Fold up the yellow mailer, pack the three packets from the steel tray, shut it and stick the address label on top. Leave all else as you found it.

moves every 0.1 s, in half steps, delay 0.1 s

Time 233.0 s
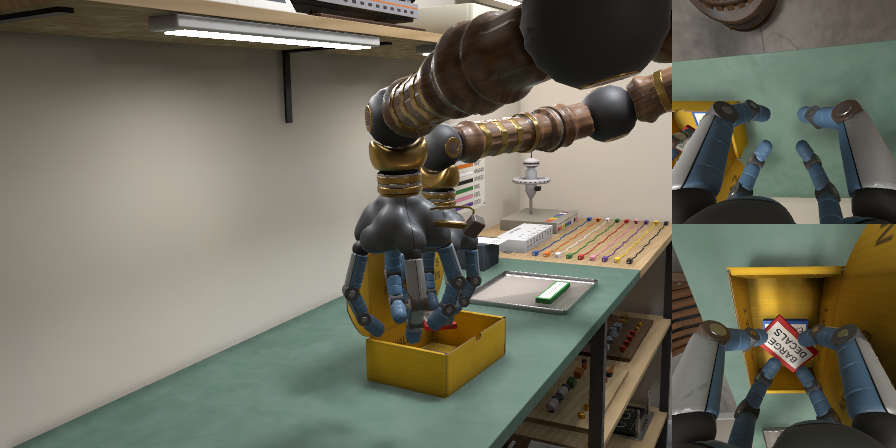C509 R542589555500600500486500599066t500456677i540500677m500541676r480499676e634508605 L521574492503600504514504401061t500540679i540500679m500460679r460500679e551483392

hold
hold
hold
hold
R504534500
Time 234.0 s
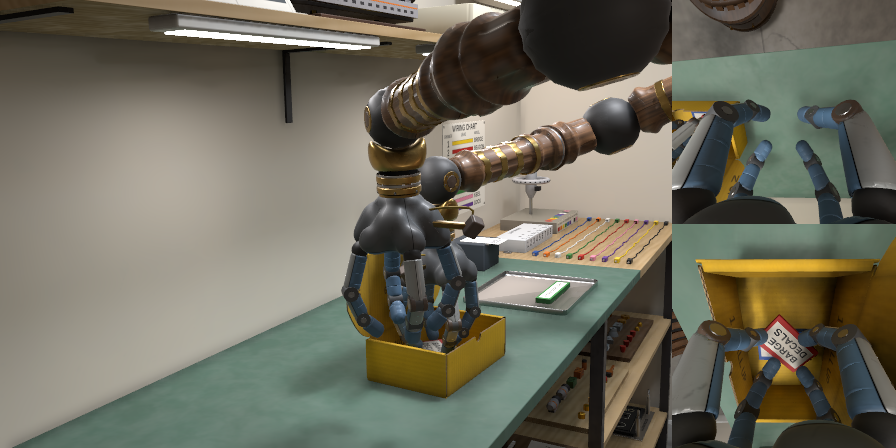C509 R542605555501600500485500599066t500456677i540500677m500541676r480499676e634515601 L521574492503600504514504401061t500540679i540500679m500460679r460500679e550483392

R504506500
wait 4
R504498500
hold
hold
Rt500493500i504500499m500504499r496500500
Rt500491500
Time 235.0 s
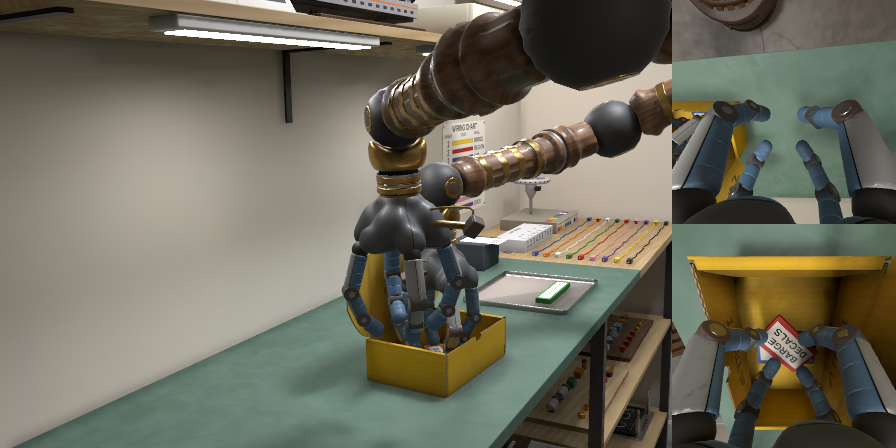C509 R542606555500600500485500599066t500456677i540500677m500541676r480499676e635516601 L521574492503600504514504401061t500540679i540500679m500460679r460500679e550483392

Rt500491500m500504499
Rt500496501i507500501m500507501r496500500
Rt500500501i507500502m500505502r494501501
Rt500501502i505500502m500502502r493501503
Rr495501503
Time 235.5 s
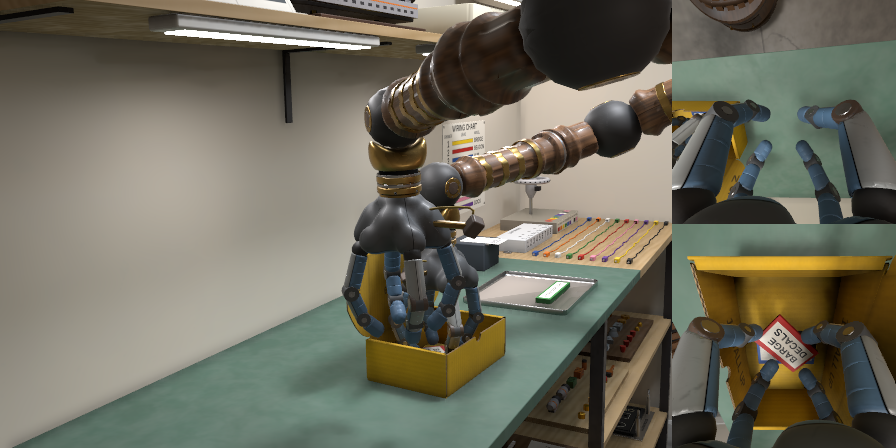C509 R542606555500600500485500599082t500447677i548500677m500549676r474499676e635516601 L521574492503600504514504401061t500540679i540500679m500460679r460500679e550483392

Ri501500501m500500501
Rm500501502
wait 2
R503474501
R504448500
R504428500e492468514
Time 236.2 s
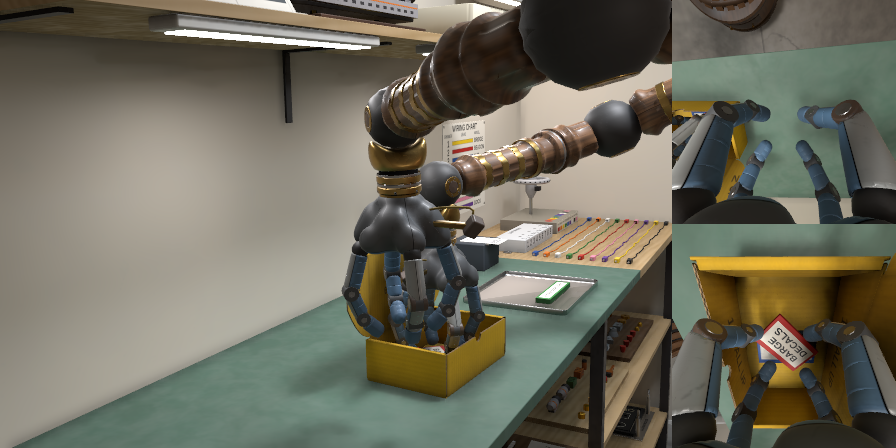C509 R542602555500600500485500599082t500448679i550500679m500549679r470500679e635514602 L521574492503600504514504401061t500540679i540500679m500460679r460500679e550483392

R506422500e490464512
R504448500e491476505
R504482499
hold
hold
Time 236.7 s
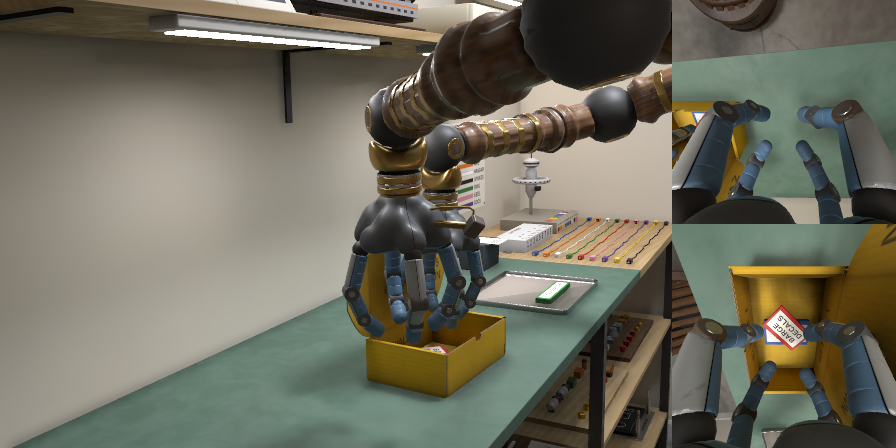C509 R543590555500600500485500599082t500448679i550500679m500549679r470500679e634509605 L522574492503600504514504401061t500540679i540500679m500460679r460500679e550484392

R549476533t500502500i498500500m500497500r488500500
R596456566t500508500i496500500m500495500e577498584
R613466583t500510500i496500500e594500590
R607486583t500505500i496500500m500495500e593504576
R596498588499498498500t500503500i496500500e591506564
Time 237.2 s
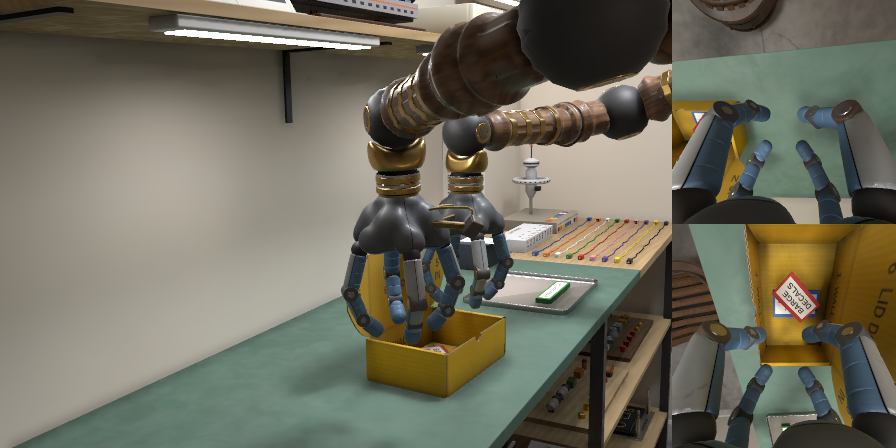C509 R561583568499600500485500599070t500456679i546500678m500545679r459500679e654509624 L522574493503600504514504401061t500540679i540500679m500460679r460500679e550483392

R583500595i499500500r502500500e590500557
R568500605501498497500t500505499i494500499m500494498r507500498e585496549
R556500618501498497500t500501500i500499500m500499500r501500500e578492541
R548500625i499500500m500501500r497500500e569486536
R546498626499498498500t500498501e568484532
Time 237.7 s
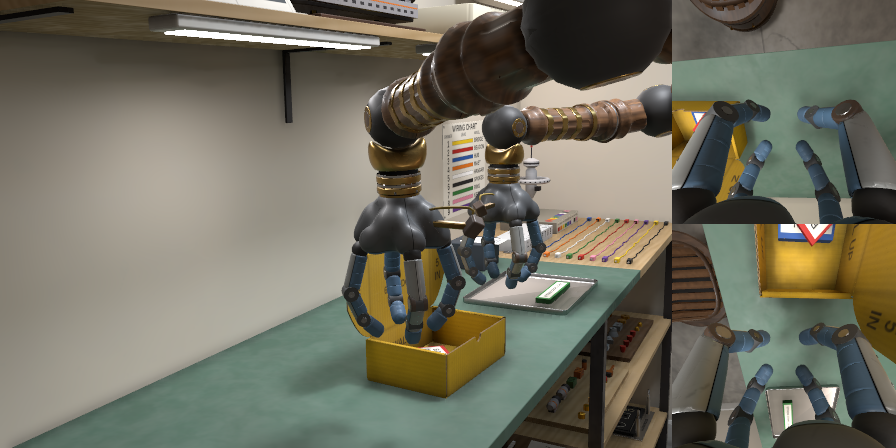C509 R579583593499600500483500599061t500460678i542500678m500540678r462500678e675508636 L521574492503600505514504401061t500540679i540500679m500460679r460500679e551484391

R557498615i500500501e573488528
R570498604502498499500e580490525
R576498597502498499500e583490522
R578498597e577488518
R578498597500498500500e576488514
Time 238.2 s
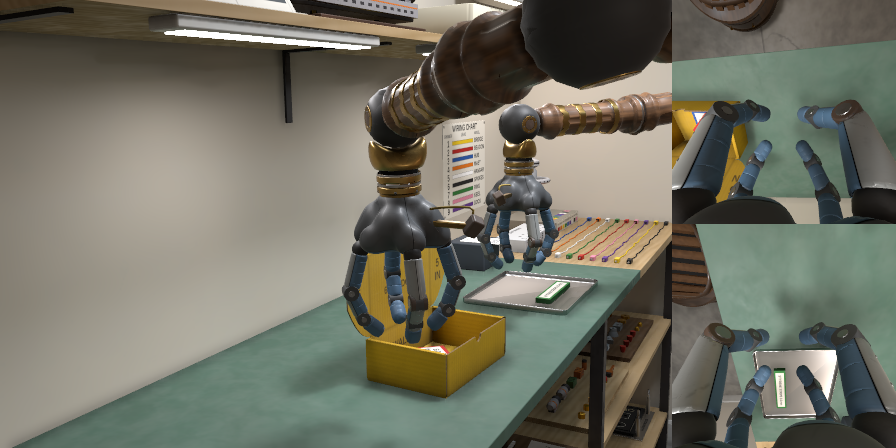C509 R597583627500600500481500598065t500458679i543500679m500542678r458500678e703504645 L522574493503600504514504401061t500540679i540500679m500460679r460500679e551484391

R576500597e570488510
R576502597e567488507
R572504594502498499500e559490503
R559524576e540502498
R545544556e523514493
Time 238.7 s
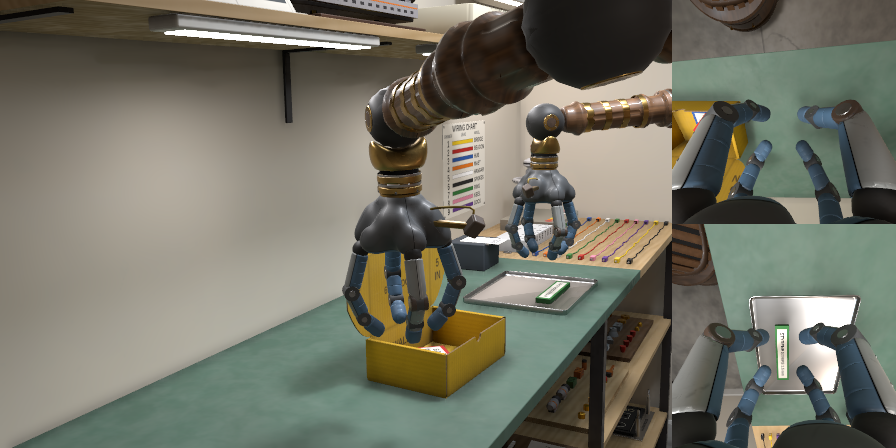C509 R618585654500600500479500598065t500458679i543500679m500542678r458500678e723502646 L522574493503600504514504401061t500540679i540500679m500460679r460500679e551483392

R539554547e514520492
R535550542
R522530524500498500500
hold
hold
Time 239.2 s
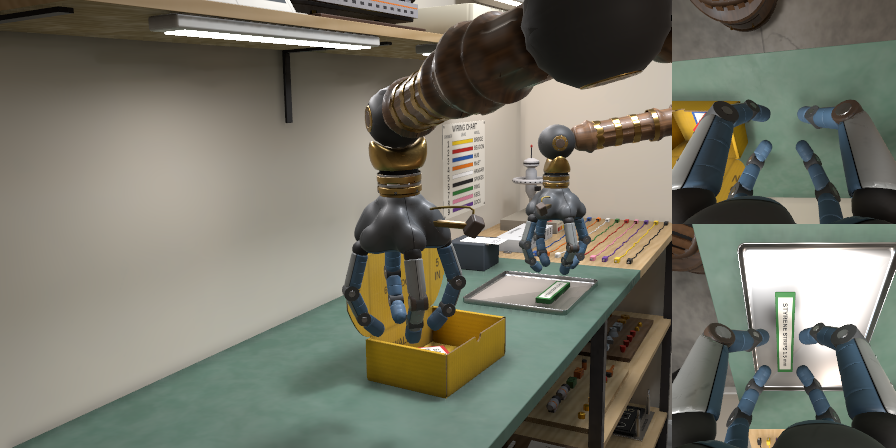C509 R626596664500600500478500598065t500458679i543500679m500542678r457500678e727506644 L522574493503600504514504401061t500540679i540500679m500460679r460500679e550484392

hold
hold
hold
hold
R499498498
hold
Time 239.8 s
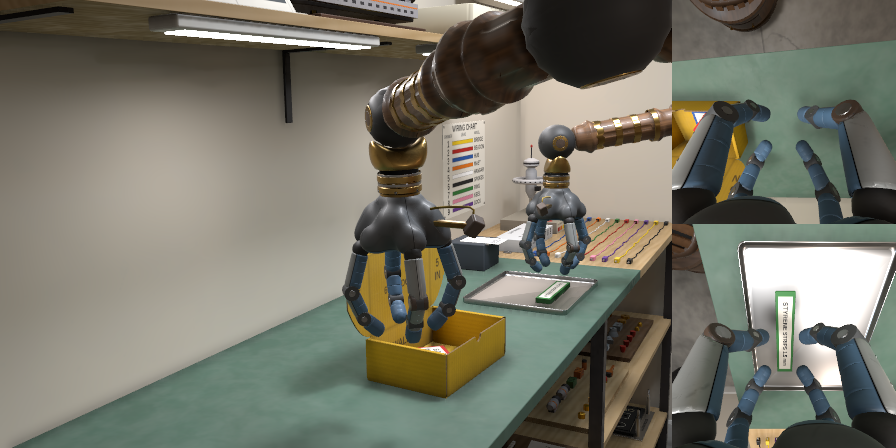C509 R626596664500600500478500598065t500458679i543500679m500542678r457500678e727506644 L522574493503600504514504401061t500540679i540500679m500460679r460500679e550484392

hold
hold
R501532497
R501564497
R501562497e481528490
R502542499
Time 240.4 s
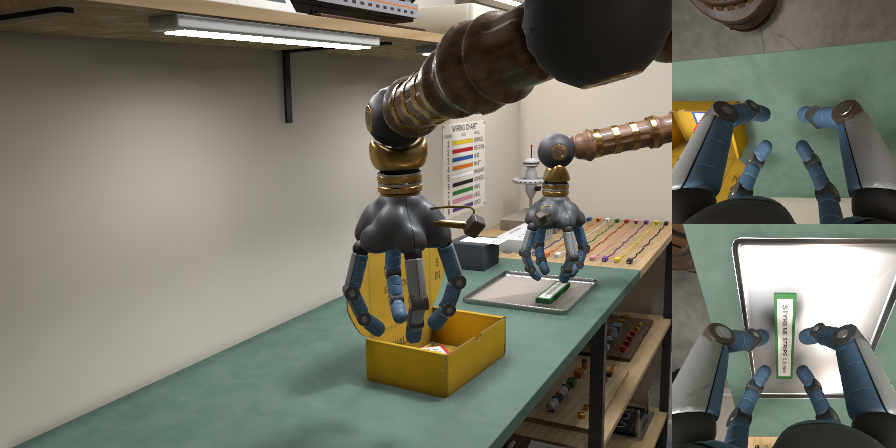C509 R625605664500600500478500598065t500458679i543500679m500542678r458500678e725511643 L522574493503600504514504401061t500540679i540500679m500460679r460500679e550483392

R502526499
R503518497
hold
R501500497
hold
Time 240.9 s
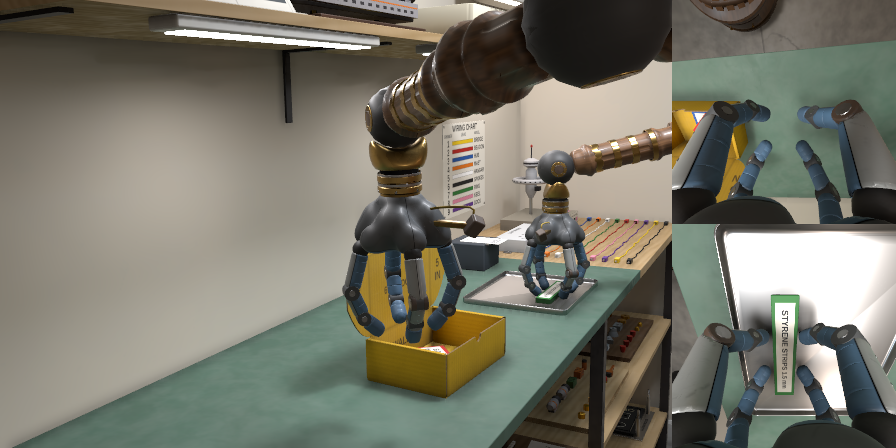C509 R626611664500600500478500598065t500458679i542500679m500542678r457500678e724513642 L522574493503600504514504401061t500540679i540500679m500460679r460500679e551483392

hold
Rt500506500i495500500m500496501r504500501
hold
Rt500506500i495500500m500495500r505500500
Rt500506500i495500500m500494500r506500500
Rt500506500i495500500m500494500r506500500
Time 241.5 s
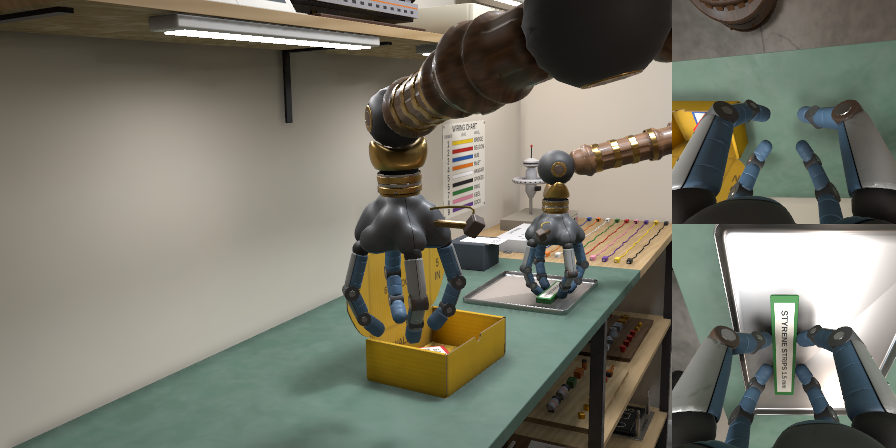C509 R625611664500600500478500598053t500465679i537500679m500537679r463500679e724513642 L522574493503600504514504401061t500540679i540500679m500460679r460500679e550483392

Rt500500499i500499500m500498500r505500500
Rt500503498i496499498m500496498r504500498
Rt500507497i490499496m500490496r508501496
Rt500512496i484499494m499486494r513501494
Rt500511496i484499494m499485494r514501494
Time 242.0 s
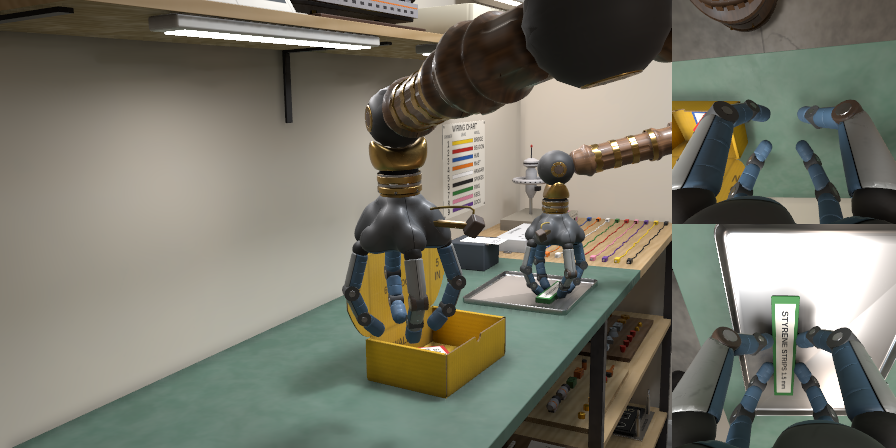C509 R625611664500600500478500598047t500468678i535502678m501534678r466499678e724513642 L522574493503600504514504401061t500540679i540500679m500460679r460500679e550483392

Ri485497494
Rr512503495
Ri486495494r511504495
Rm497488495
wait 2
R502494499
R502484499i486494494r511505496
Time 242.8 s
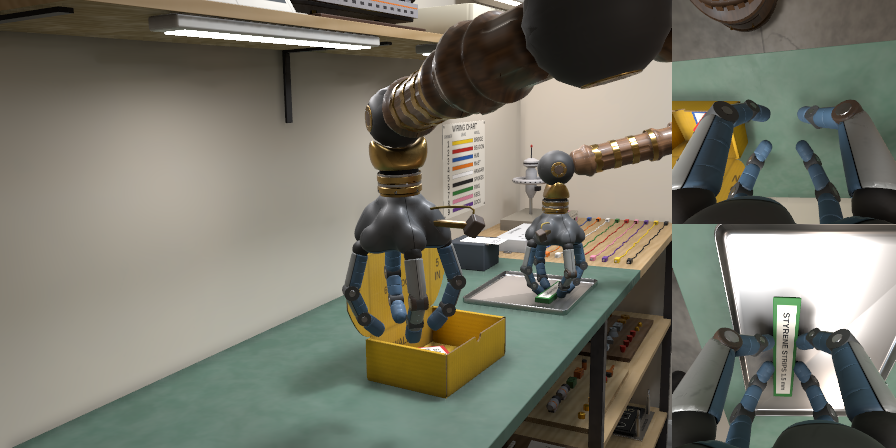C509 R625611664500600500478500598045t500468678i534502678m502533678r468498678e724513642 L522574493503600504514504401061t500540679i540500679m500460679r460500679e550483392

R502458499
R501424497e504462516
R502426499i486493494m496488495r511505495
R502462499
hold
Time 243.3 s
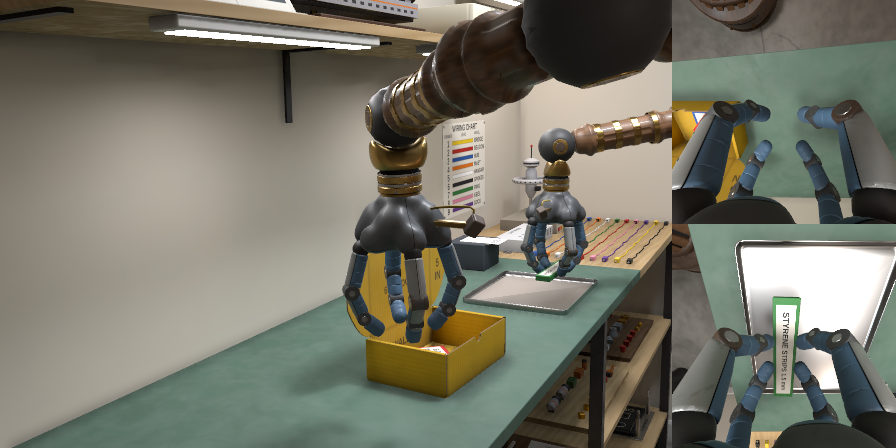C509 R626597664500600500478500598045t500468678i534502678m502533678r468498678e727506644 L522574493503600504514504401061t500540679i540500679m500460679r460500679e550483392

hold
Ri486492494m495488495r510506496
hold
R484468474
R453418434500502500500e463470514
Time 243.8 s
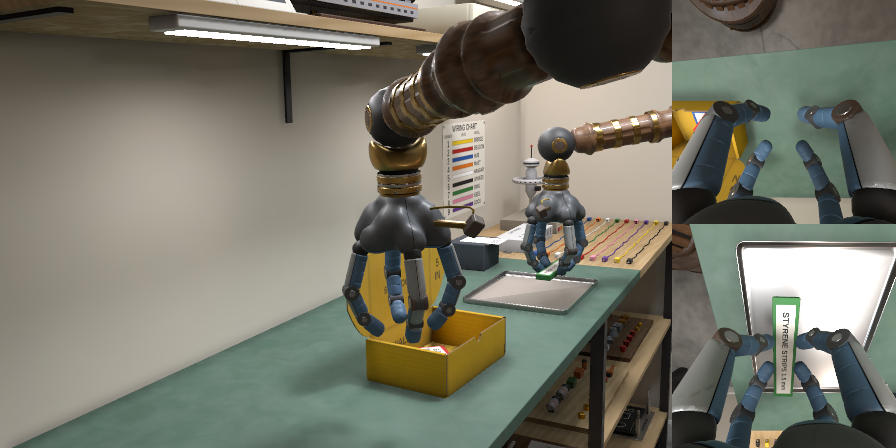C509 R624595662500600500478500598045t500468678i534502678m502533678r468499678e726506645 L522574493503600504514504401061t500540679i540500679m500460679r460500679e550483392

R432412406i486491494m494488495r511507495e439468515
R425452398e425492505
R425486398500502500500e415512496
R425498398e414514492
R427498399500502500500e410512487
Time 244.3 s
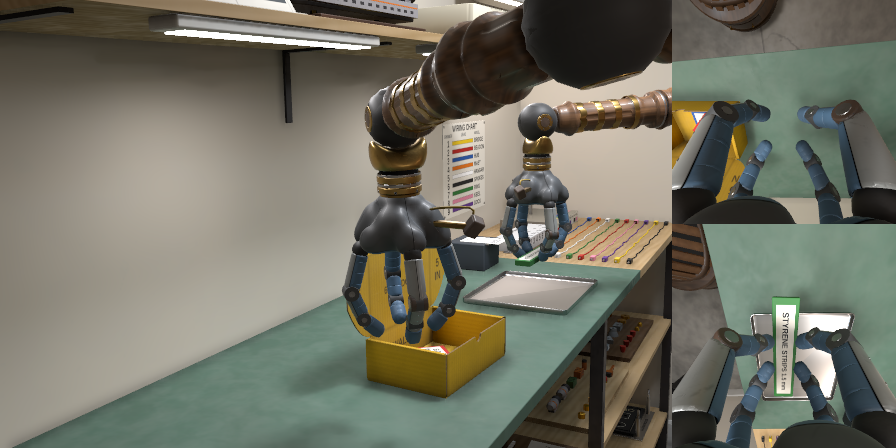C509 R604583636500600501480500598045t500468678i534501678m502533678r468499678e708503646 L521574493503600504514504401061t500540679i540500679m500460679r460500679e550484392

R429498399e408512484
R427498399498502501500e406512478
R428498401e405512474
R437498396501502502500e411514470
R451500384501502502500e419516467
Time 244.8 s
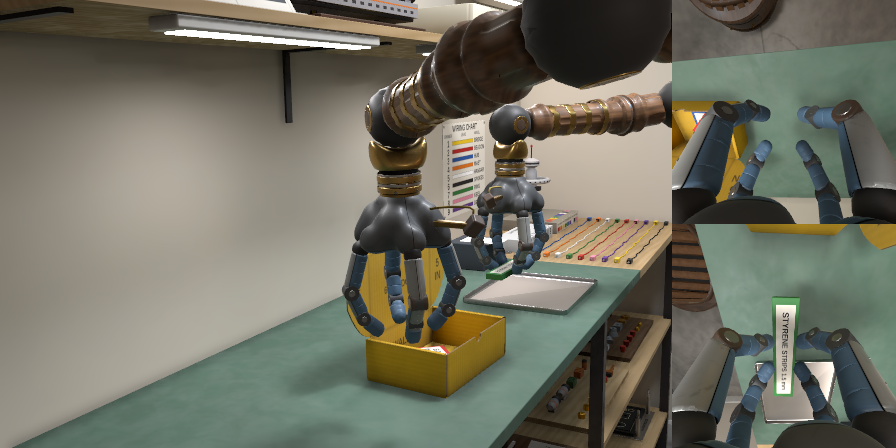C509 R584583608501600500482500598045t500468678i534501678m502533678r468499678e683506640 L522574493503600504514504401061t500540679i540500679m500460679r460500679e550484392

R462498378t501509496m493488495r510508496e422514463
R462498378498502501500e420514460
R452496386e413510452
R435498398501502502500e405506442
R420500408501502502500e400500433
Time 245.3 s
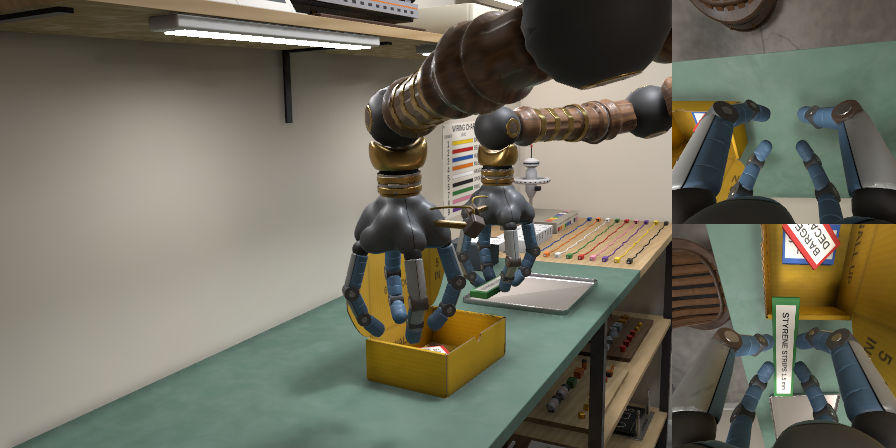C509 R569583576501600501484499599045t500468678i534501678m501533678r468499678e659509627 L522574492503600504514504401061t500540679i540500679m500460679r460500679e551483392

R410502417498502501500t501509496m492488495r511508495e399496427
R404512421e402496418
R397530426e403500404
R420532447e429502420
R465514477
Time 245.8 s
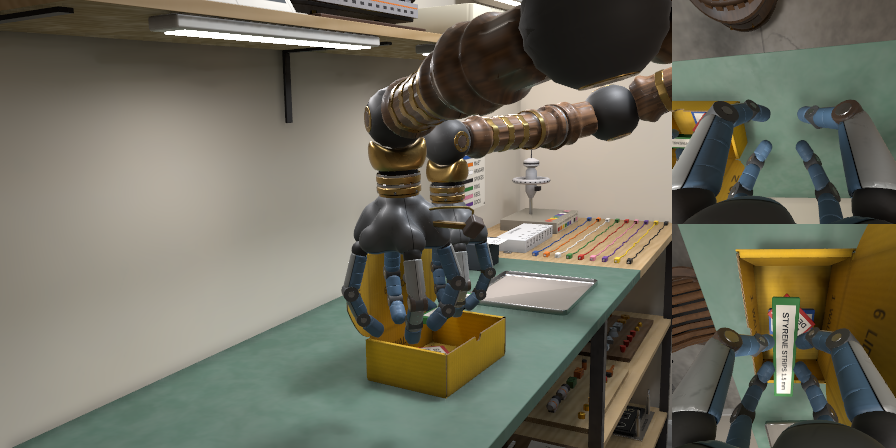C509 R543589555502600500485500599045t500468678i534501678m501533678r468499678e634508605 L521575492503600504514504401061t500540679i540500679m500460679r460500679e550483392

R496500500
hold
hold
R503498503501500502500t501509496i486491494m491488495r511509495
R503504501t501509496
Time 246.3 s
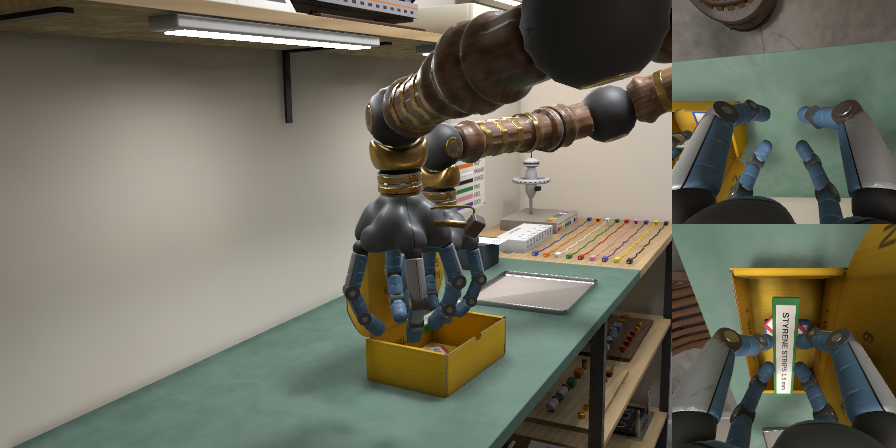C509 R543589555500600500485500599045t500468678i534501678m501533678r468499678e634508605 L522574493503600504514504401061t500540679i540500679m500460679r460500679e550483392

R501528502t501509496
R501554502t501509496
R503560501t501509496
R503550503t501509496e498518484
R504532500t501509496
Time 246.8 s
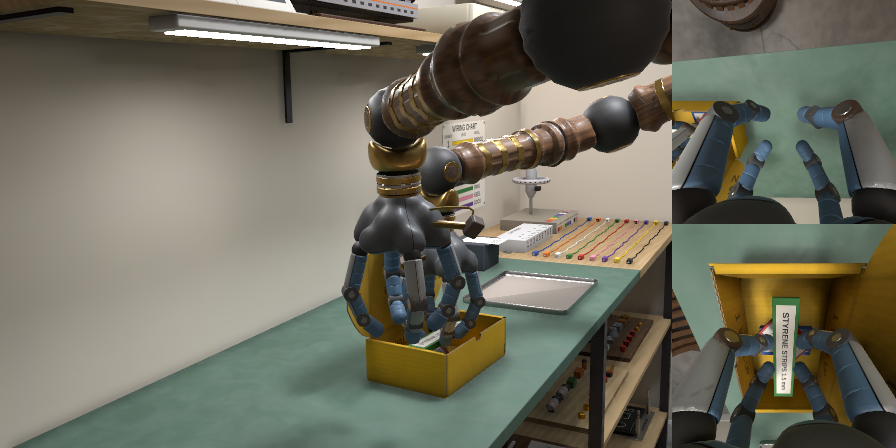C509 R542602555501600500485500599045t500468678i534501678m501533678r468499678e634514601 L521574492503600504514504401061t500540679i540500679m500460679r460500679e550483392

R503516501t501509496
R502506499t501509496
Rt501509496
R504498500t501509496
Rt501509496
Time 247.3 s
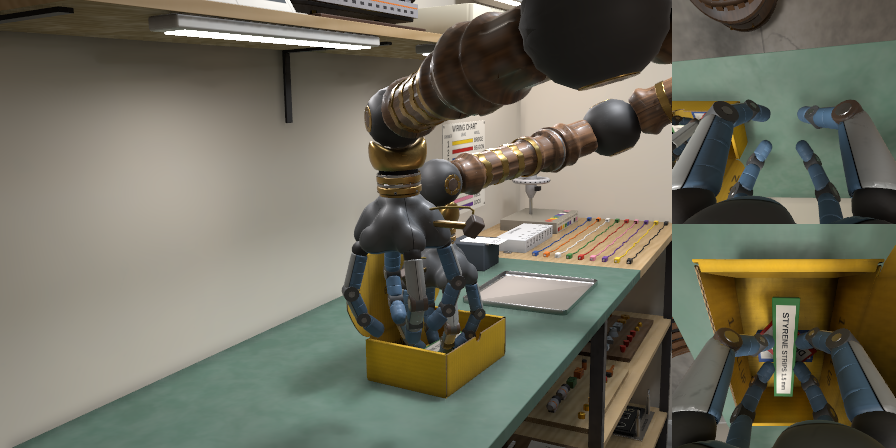C509 R542604555500600500485500599045t500468678i534501678m501533678r468499678e634515601 L521574492503600504514504401061t500540679i540500679m500460679r460500679e550483392

Rt501509496
Rt501509496
Rt501509496
R505498502t501509496
Rt501509496
Rt501509496
Rt501509496
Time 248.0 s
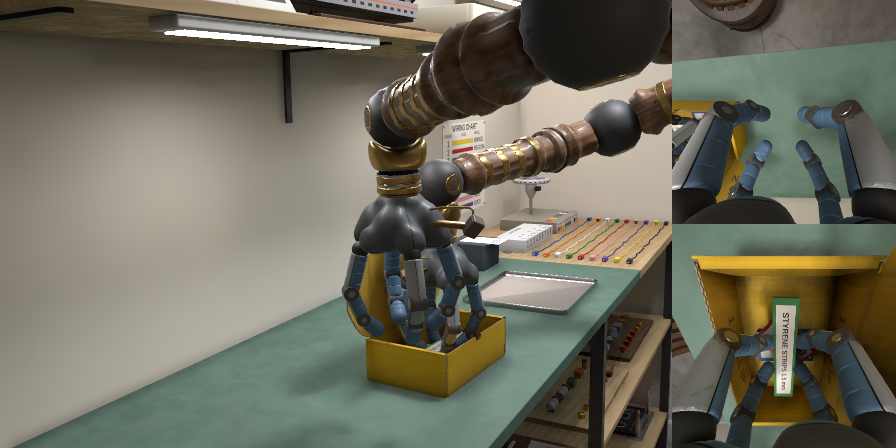C509 R542604555500600500485500599045t500468678i534501678m501533678r468499678e635515601 L521574492503600504514504401061t500540679i540500679m500460679r460500679e550483392

Rt501509496
Rt501505498i493496497m496494498r505504498
Rt500499500i499500500m500499500r501500500
Ri501500500m500501500r499500500
Rt500498500i501499500m500502500r498501500
Rt500498500i502499500m499502500r498501500
Rt500497500i502499500m499503500r497501500
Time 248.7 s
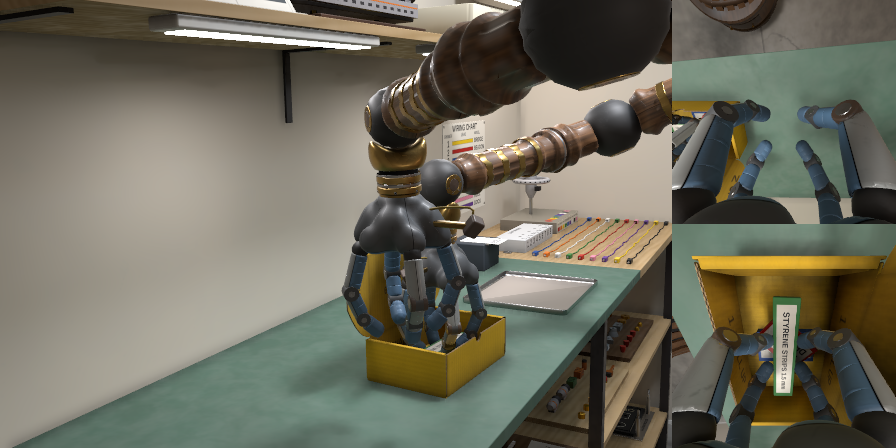C509 R542604555500600500485500599050t500466679i536503679m502535679r465498678e635515601 L521574492503600504514504401061t500540679i540500679m500460679r460500679e550483392

Rt500490500i509498500m498509500r490502500
Ri509498500
Ri506499500m499506500r494501500
Ri501499500
hold
hold
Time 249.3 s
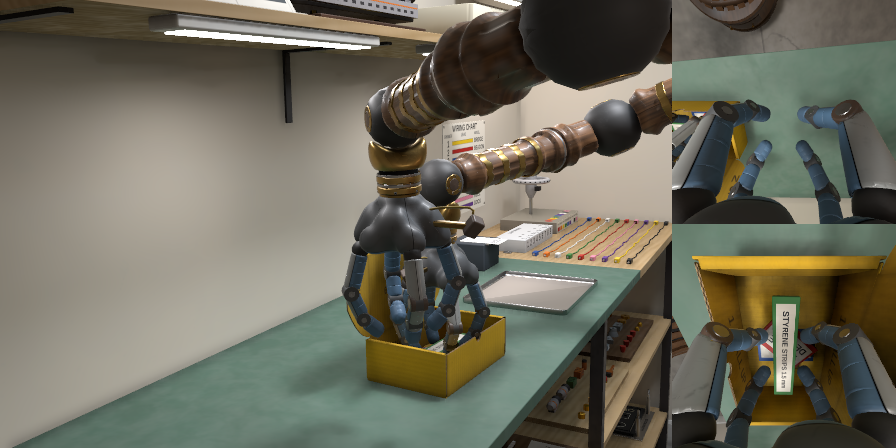C509 R542604555500600500485500599069t500456679i544500679m500544679r456500678e635515601 L521574492503600504514504401061t500540679i540500679m500460679r460500679e550483392

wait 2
R503484501
R503462501
R504442499
R506428500e492468512
R504440500e490470508
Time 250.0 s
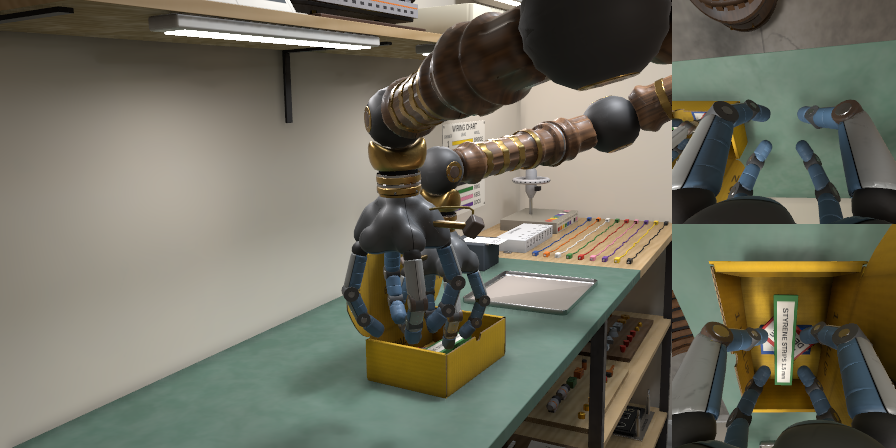C509 R543595555500600501485499599069t500456679i544500679m500544679r456500678e635510604 L521574492503600504514504401061t500540679i540500679m500460679r460500679e550483392

R504472500
R504494499
hold
hold
R537486501t500505500i494500500m500495500r505500500
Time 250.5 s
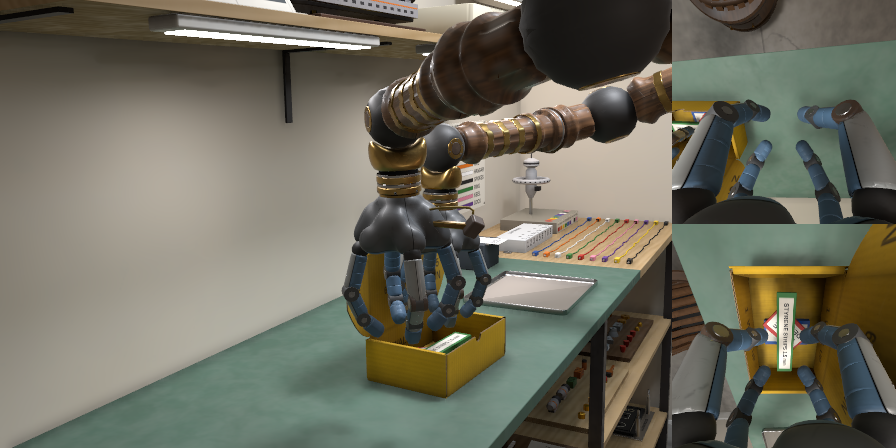C509 R543589555500600500485500599069t500456679i544500679m500544679r456500678e634509605 L521574492503600504514504401061t500540679i540500679m500460679r460500679e550483392

R570472499t500511500i489500500m500489500r510500500
R582468501t500512500i488500500m500488500r511500500e543502546
R582468507t500512500i488500500m500488500r511500500e543498546
R582472541496498500500t500501499i498500499m500498499r501500499e565502559
R581478578493496503500t500505498i493500497m500493497r507500498e594508571
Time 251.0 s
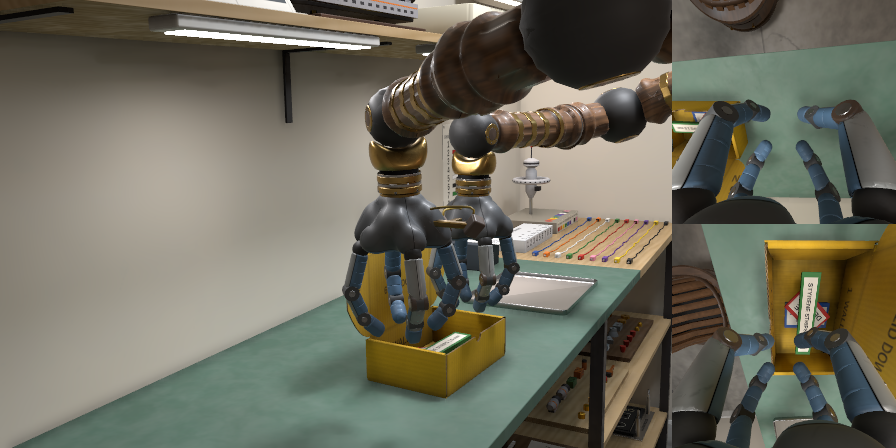C509 R561582556499600500484500599041t500470679i531500679m500531679r469500679e649510620 L522574493503600504514504401061t500540679i540500679m500460679r460500679e550484392

R582480597493496503500t500504500i496500500m500496500r504500500e608504574
R585480600493496503500t500503501i497500501m500497501r502500501e611500567
R585480598493496503500t500502501i498500501m500498501r502500501e617498560
R584480596493496503500t500502499i497500499m500497499r503500499e617498549
R584480596493496503500t500506497i491500496m500491496r509500496e619496542
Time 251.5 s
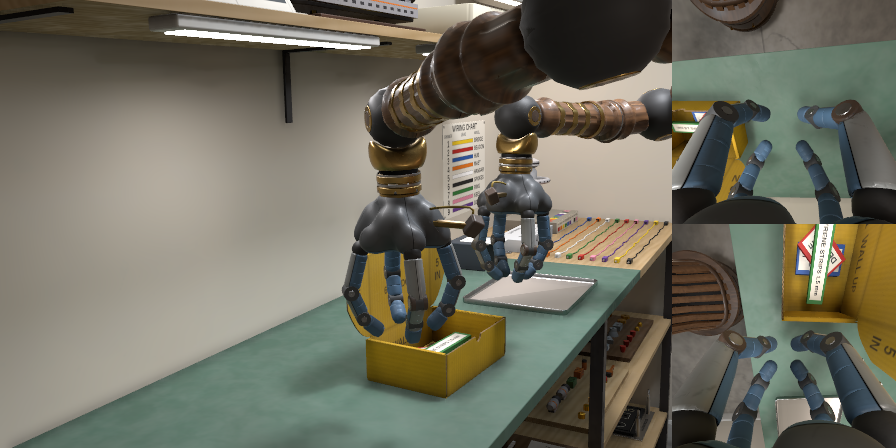C509 R583577581494600493481506598034t500473679i526500679m500527679r472500679e682510638 L522574493503600504514504401061t500540679i540500679m500460679r460500679e551483391

R584480596493496503500t500501500i499500500m500499500r501500500e620494533
R584480596493496503500t500502500i496500499m500497499r503500499e619492525
R579482590493496503500t500504498i493500497m500494497r506500497e607492517
R549490554t500498501i503500502m500503502r498500502e559494508
R517496517
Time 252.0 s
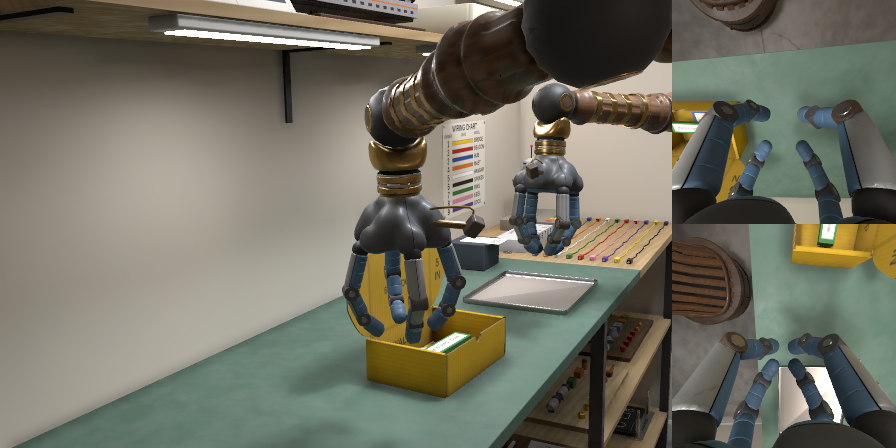C509 R604572606490599486477512597021t500479676i518500676m500519675r480500675e712509644 L522574493503600504514504401061t500540679i540500679m500460679r460500679e551484392

Ri507500503
hold
hold
hold
B500504499
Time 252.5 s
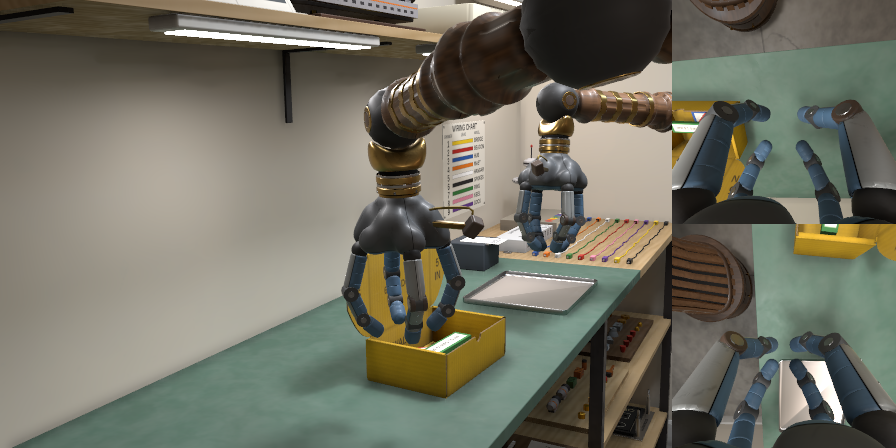C509 R605572607491599486477512597032t500474679i525500679m500525679r475500679e712509644 L521575493503600504514504401061t500540679i540500679m500460679r460500679e550484392

B501515495
B503529490
R495496491500500500500 B505541486
B505548484
R497498493 B505549484
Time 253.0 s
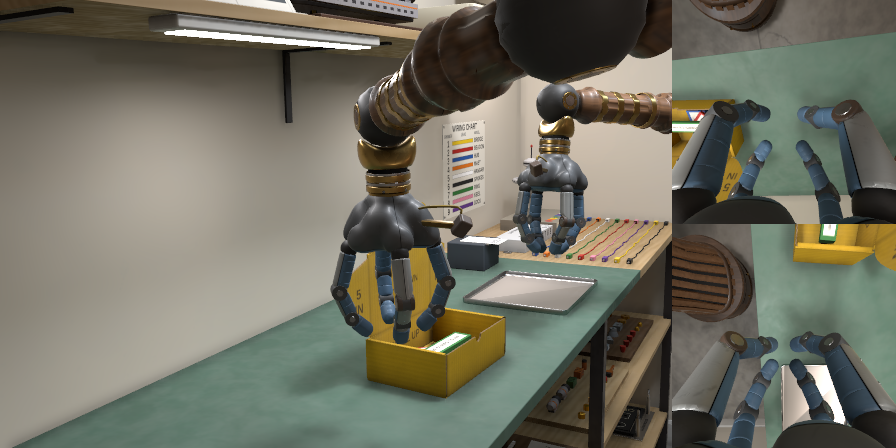C509 R601572599490598486480512597032t500474679i525500679m500525679r475500679e708509630 L514574488503600504511504401061t500540679i540500679m500460679r460500679e537484384

B505543486
B504532489
B502517493
hold
hold
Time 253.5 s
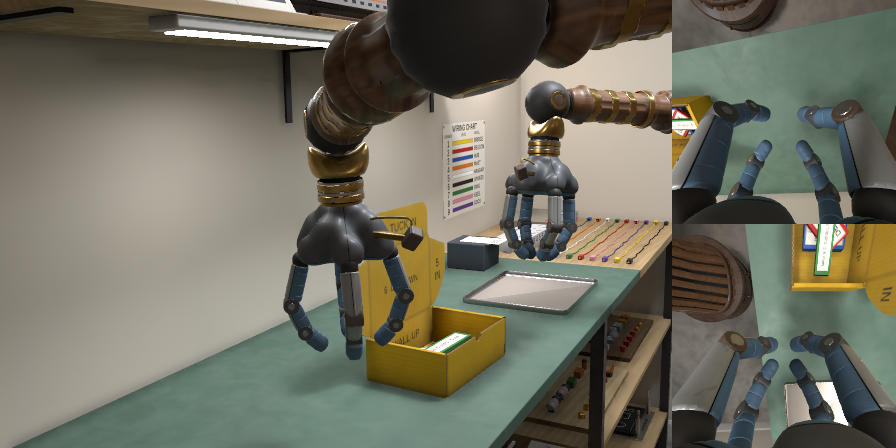C509 R594572588490599487484512598032t500474679i525500679m500525679r475500679e705509618 L502575481504600504506504400061t500540679i540500679m500460679r460500679e524483379

hold
hold
hold
hold
hold
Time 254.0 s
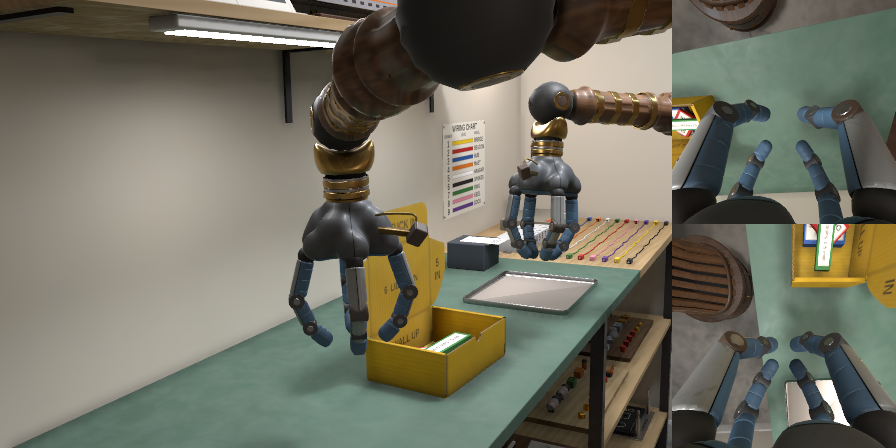C509 R595572589490599486484512598032t500474679i525500679m500525679r475500679e704509618 L503574482504600504506504400061t500540679i540500679m500460679r460500679e524483379

hold
hold
R486496509501480508500 L497488542510498492500t500498500i497500500m500503500r502500500
R469492518502458516500 L488478580520496484500t500492500i492500500m500508500r508500500
R460490524503452520500 L483476594523494481500t500488500i488500500m500512500r512500500
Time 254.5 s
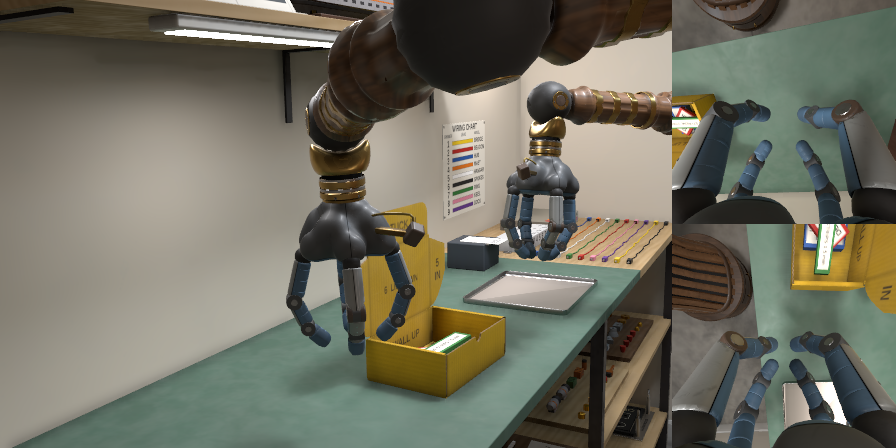C509 R592571590487598486473511596032t500474679i525500679m500525679r475500679e704508618 L503573488508599509508509401058t500539679i539500679m500461679r461500679e523487383

R459490522503452520500e489492504 L483476596525494482500t500489500i489500500m500512500r512500500e491532555
R463490521503454520500e486490503 L484476594525494482500t500495498i492500497m500508497r508500497e492530557
R464488522503454520500e485496501 L486474591525494482500t500499500i498500500m500502500r502500500e495534560
R464488522502452521500e481500501 L486474593525494482500t500497499i495500498m500505498r505500498e496536563
R464490522503452520500e478500500 L488478586524494484500t500490496i486500494m500514494r514500494e498532561
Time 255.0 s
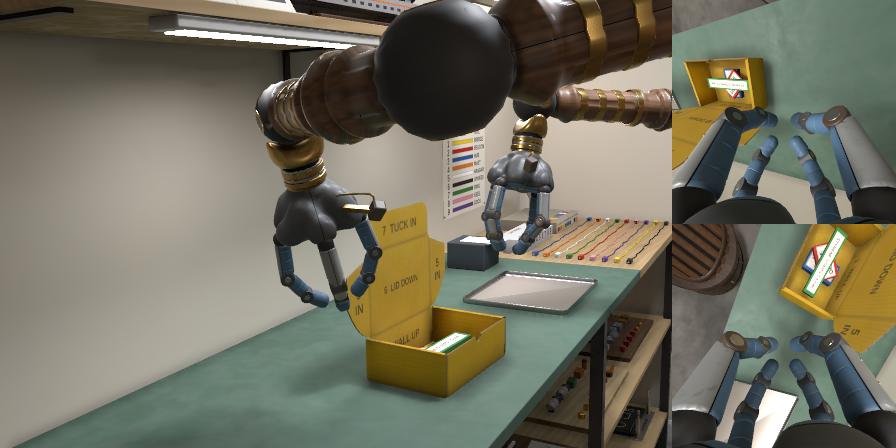C509 R580569597477595480432499573032t500474679i525500679m500525679r475500679e700507619 L498566515525592531517528405035t500527678i527500678m500473678r473500678e521495399

R461490521503452520500e474500499 L494486552515496490500t500501500i501500500m500499500r499500500
R463490521503452520500e470502499 L499494513t500497499i495500498m500505498r505500498
R463490521503454520500e467504498 L501498497t500504503i507500504m500493504r493500504
R462488519503454520500e461500498 Lt500499500i498500500m500502500r501500500
R461488521503452520500e454500496 Lt500495497i492500496m500508496r508500496
